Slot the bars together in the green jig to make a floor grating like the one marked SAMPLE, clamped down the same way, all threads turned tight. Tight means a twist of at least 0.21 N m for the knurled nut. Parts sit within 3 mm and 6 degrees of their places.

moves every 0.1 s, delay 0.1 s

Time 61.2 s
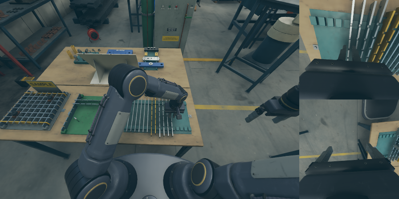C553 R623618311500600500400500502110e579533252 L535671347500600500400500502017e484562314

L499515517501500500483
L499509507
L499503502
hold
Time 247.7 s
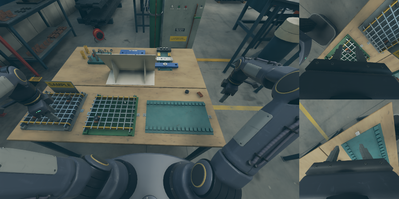C553 R609641365500600499462499407065e589550297 L391619315500600501433499574041e429531252

R492512527501481500500
R492511528501481500500
R492511528500481500500
R492512527500482500500
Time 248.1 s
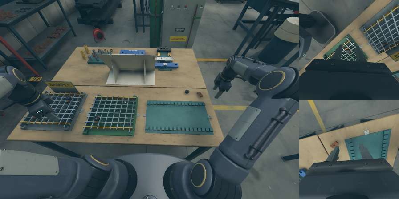C553 R605647377499600499490499400065e590559306 L391618314500600500431500572041e429531252

R492513527501482500500
R493513527501481500500
R493514526501481500500
R493516525501482500500
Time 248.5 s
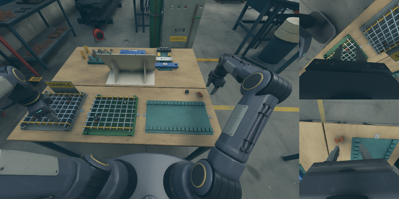C553 R602652388499600499515500401065e589567314 L391618314500600500431500572041e429531252

R494518523500482499500
R494523521500484499500
R494528518501487500500
R497527511501492500500
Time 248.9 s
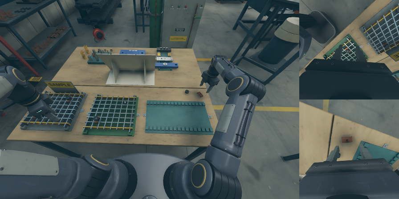C554 R599661398500600499539499408065e587580323 L391618314500600500431500572041e429531252

R499523504
R500513500
hold
hold
